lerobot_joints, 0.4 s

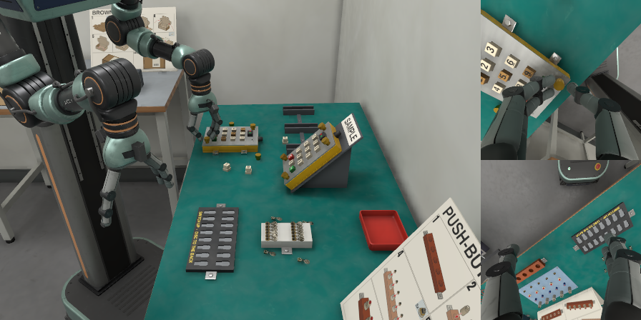R joints 14 -7 100 -7 -114 -91, 475 -204 202, 0 0 -100, 0 100 0, 126, tips 0 -75 146, 12 74 147, -12 74 147. L joints -32 3 117 2 -85 70, 236 248 57, 0 0 -100, -36 -93 0, 18, tips 0 18 145, 12 -17 146, -12 -17 147. Torso joints 889. Base. Camera 1030 -571 679, -53 66 -54, 80 61 -4
{"right_j1.pos": 13.6, "right_j2.pos": -6.5, "right_j3.pos": 100.4, "right_j4.pos": -7.0, "right_j5.pos": -113.9, "right_j6.pos": -91.3, "right_grip.pos": 100, "right_thumb_x.pos": 0.0, "right_thumb_y.pos": -74.9, "right_thumb_z.pos": 145.6, "right_index_x.pos": 11.5, "right_index_y.pos": 73.6, "right_index_z.pos": 146.7, "right_middle_x.pos": -11.5, "right_middle_y.pos": 73.6, "right_middle_z.pos": 146.7, "left_j1.pos": -32.2, "left_j2.pos": 2.6, "left_j3.pos": 116.8, "left_j4.pos": 1.9, "left_j5.pos": -84.6, "left_j6.pos": 70.1, "left_grip.pos": 14, "left_thumb_x.pos": 0.0, "left_thumb_y.pos": 18.0, "left_thumb_z.pos": 145.2, "left_index_x.pos": 11.5, "left_index_y.pos": -16.7, "left_index_z.pos": 146.4, "left_middle_x.pos": -11.5, "left_middle_y.pos": -17.3, "left_middle_z.pos": 146.7, "t1.pos": 889.4, "forward.pos": 0.0, "left.pos": 0.0, "turn_left.pos": 0.0}

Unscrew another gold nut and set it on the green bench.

{"right_j1.pos": 13.6, "right_j2.pos": -6.5, "right_j3.pos": 100.4, "right_j4.pos": -6.9, "right_j5.pos": -113.9, "right_j6.pos": -91.3, "right_grip.pos": 100, "right_thumb_x.pos": 0.0, "right_thumb_y.pos": -74.9, "right_thumb_z.pos": 145.6, "right_index_x.pos": 11.5, "right_index_y.pos": 73.6, "right_index_z.pos": 146.8, "right_middle_x.pos": -11.5, "right_middle_y.pos": 73.6, "right_middle_z.pos": 146.8, "left_j1.pos": -32.6, "left_j2.pos": 3.4, "left_j3.pos": 117.0, "left_j4.pos": 2.9, "left_j5.pos": -84.2, "left_j6.pos": 17.9, "left_grip.pos": 15, "left_thumb_x.pos": 0.0, "left_thumb_y.pos": 17.8, "left_thumb_z.pos": 145.2, "left_index_x.pos": 11.5, "left_index_y.pos": -17.9, "left_index_z.pos": 146.6, "left_middle_x.pos": -11.5, "left_middle_y.pos": -17.0, "left_middle_z.pos": 146.6, "t1.pos": 889.4, "forward.pos": -0.2, "left.pos": 0.0, "turn_left.pos": 0.0}
